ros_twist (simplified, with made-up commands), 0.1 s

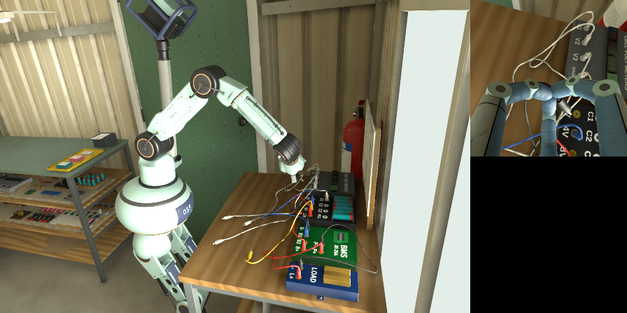R 522 124 142, -6 71 -70, 95 -17 -25, 0, tips 0 -3 132, 9 6 132, -7 5 132. Base. Camera 714 -1020 711, -33 86 -39, 94 32 -9

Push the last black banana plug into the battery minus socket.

twist: {linear: {x: 0.083, y: 0.019, z: -0.014}, angular: {x: 0.43, y: 0.82, z: -0.89}}
gripper: {position: 0.000}
thumb: {thumb_x: 0.000, thumb_y: 0.000, thumb_z: 0.000}
index: {index_x: 0.000, index_y: 0.000, index_z: 0.000}
middle: {middle_x: 0.000, middle_y: 0.000, middle_z: 0.000}
cmd_vel: {linear: {x: 0.000, y: 0.000}, angular: {z: 0.00}}
